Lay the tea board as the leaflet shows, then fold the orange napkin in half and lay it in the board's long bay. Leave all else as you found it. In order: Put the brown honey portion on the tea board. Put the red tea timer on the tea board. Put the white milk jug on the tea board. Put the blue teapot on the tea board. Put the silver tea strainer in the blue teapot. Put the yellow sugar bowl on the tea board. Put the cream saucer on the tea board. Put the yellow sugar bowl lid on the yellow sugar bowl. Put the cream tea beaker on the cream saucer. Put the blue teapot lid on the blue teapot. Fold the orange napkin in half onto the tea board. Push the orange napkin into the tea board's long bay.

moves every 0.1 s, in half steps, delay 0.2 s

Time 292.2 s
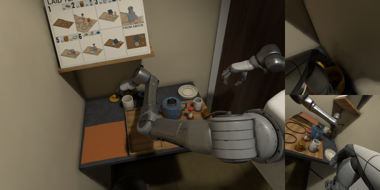C542 R602684461483598504405483527040t514523634i525579635m506579635r489579631e714652417 L453706486501594534600500497070t512491634i526405636m507406635r489456571e491664379

Lt501496500i500504500m500505500
Lt500501500i500504500m500501500
Li500504500
Li500504500
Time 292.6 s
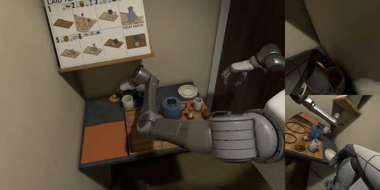C542 R602684461483598504405483527040t514523634i525579635m506579635r489579631e714652417 L453706486501594534600500497065t512490634i526409636m507409635r489457572e491664379

Li500505500
Li500505500
Lt500497500i500501500m500501500
Lt500491500i500502500m500504500r500500498
Lt501485499i499505499m500507499r500500497
Lt501485499i499507499r500500497
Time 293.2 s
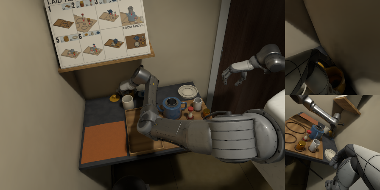C542 R602684461483598504405483527040t514523634i525579635m506579635r489579631e714652417 L453706486501594534600500497063t512490634i526413636m507410635r489456571e491664379

Lt501485499i499508499m500508499r500500497
Lt501485499i499509499r500500497
Lt501485499r500500497
Lt501485498r500500497
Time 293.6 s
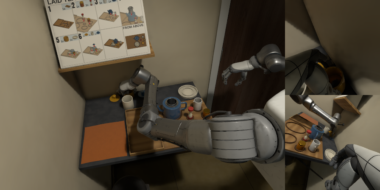C542 R602684461483598504405483527040t514523634i525579635m506579635r489579631e714652417 L453706486501594534600500497061t512489634i526413635m507411635r489456567e491664379

L501494496t501485499r500499497
L504484495500502500500t500485499r500499497
L506472494500504500500t500485499r500499497
L512468489502508501500t500484499
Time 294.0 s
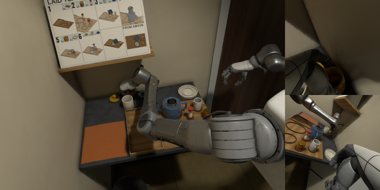C542 R602684461483598504405483527040t514523634i525579635m506579635r489579631e714652417 L453705486501594534600500496061t512489634i526414635m507411635r489456563e491664378

L519468485502514501500t500484499r500499498
L532466479502524501500t500484499
L544464474502532501500t500484499r500498499
L547466467502536501500t500484498e467510452
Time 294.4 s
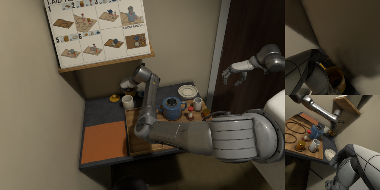C542 R602684461483598504405482527040t514523634i525579635m506579635r489579631e714652417 L458698483504594535599501485061t512489634i526414635m507411635r489454561e487666373

L547468465503538499500t500484498e465506451
L544470462503538499500t500484498e465502451
L542470461503538499500t500484499
L538470460501540498500t500484499
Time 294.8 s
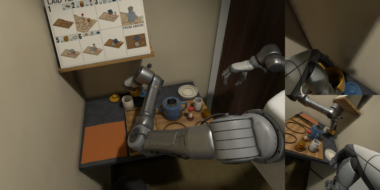C542 R602684461483598504405482527040t514523634i525579635m506579635r489579631e714652418 L468692476513593534591502459061t512489634i526414635m507411635r489453560e480668361

L534470459501540498500t500484499
L531472455499538497500t500484499
L530474453499538497500t500484499
L529472455499540497500t500484499
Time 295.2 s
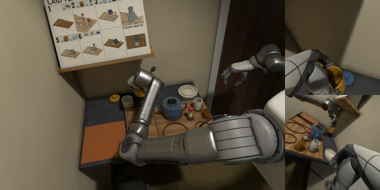C542 R602684461483598504405482527040t514523634i525579635m506579635r489579631e714652418 L476686467523593529576502435061t512489634i526414635m507411635r489453560e473666350

L532474454497540497500t500484498
L532474454497540497500t500484498
L532474454497538497500t500484498e466462468
L532474454494538498500t500484499
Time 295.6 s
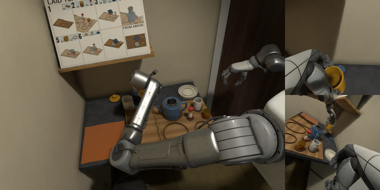C542 R602684461483598504405483527040t514523634i525579635m506579635r489579631e714652418 L483681457531593520554500416061t512489634i526414635m507411635r489453560e466662341

L534476454494538498500t500484499i500508499
L536478455494538498500t500484499
L536478453492538498500t500484499
L540480454492540499500t500484499
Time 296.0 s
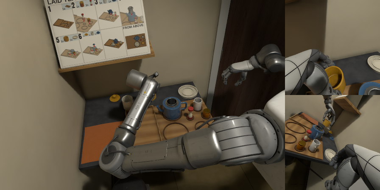C542 R602684461483598504405483527040t514523634i525579635m506579635r489579631e714652418 L491676447535593507528496404061t512489634i526414635m507411635r489453560e460653335

L542482455494540500500t500484499
L544488455494538500500t500484499
L548492455494538498500t500484499
L552496456494538498500t500484498
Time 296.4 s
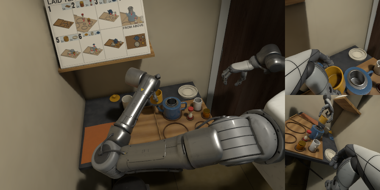C542 R602684461483598504405483527040t514523634i525579635m506579635r489579631e714652418 L500673436534594492500492400061t512489634i526414635m507411635r489453560e456647333

L554498457494538498500t500484498
L558504456497538497500t500484498
L562510457497538497500t500484499
L565516460499538496500t500484499
